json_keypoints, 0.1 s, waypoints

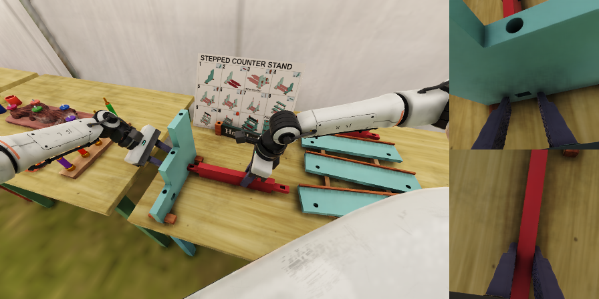R 389 -213 34, 15 20 -97, 78 -62 0, 22. L 545 -13 35, -19 -59 -79, -76 59 -26, 42. Base. Head -23 48. Camera 142 -31 525, 61 -26 -74, -39 -92 0
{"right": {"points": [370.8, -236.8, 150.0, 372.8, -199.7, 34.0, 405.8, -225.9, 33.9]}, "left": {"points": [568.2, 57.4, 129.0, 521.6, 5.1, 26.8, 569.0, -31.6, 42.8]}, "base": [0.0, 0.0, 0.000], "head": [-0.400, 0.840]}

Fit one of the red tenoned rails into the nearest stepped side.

{"right": {"points": [385.8, -216.8, 150.9, 396.2, -185.9, 35.0, 412.4, -198.3, 35.0]}, "left": {"points": [562.9, 50.1, 128.7, 515.9, -2.2, 26.7, 563.2, -39.2, 42.7]}, "base": [-0.1, 0.0, 0.000], "head": [-0.405, 0.841]}
